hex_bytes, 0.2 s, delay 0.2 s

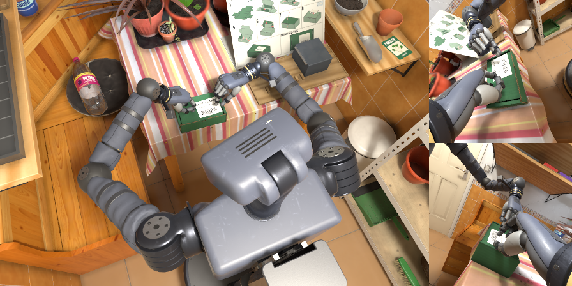R 20 1036 663, -48 77 -42, -75 -61 -26, 4, tips 15 34 124, 16 62 125, 6 44 74, -10 40 66, -21 39 60. L -122 1041 624, -5 100 -4, -83 -7 -55, 0, tips 33 -77 95, 25 -87 126, 5 -41 64, -10 -37 59, -22 -38 55. Base. Camera 1880, 0 90 43, 100 0 0

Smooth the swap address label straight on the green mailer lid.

8047F6813800800800EBD8047E17FC8008008008008008008008008008008008007E982B85B800800800FFF80080080080A7F47FF800800800800800800800800800800800800
